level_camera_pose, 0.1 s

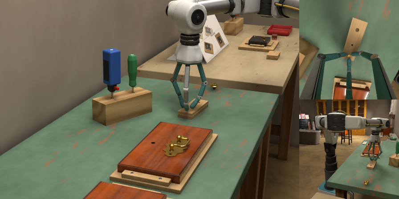R 126 550 1498, 0 100 0, 75 0 -66, 17, tips 0 -15 199, 13 7 199, -13 8 199. Base. Camera 1428, 0 33 94, 100 -1 0
R531637624500600500575500434017t500500500i500500500m500500500 B500500500

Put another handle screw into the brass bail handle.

R531638624500600500575500434010t500504500i496498500m504498500
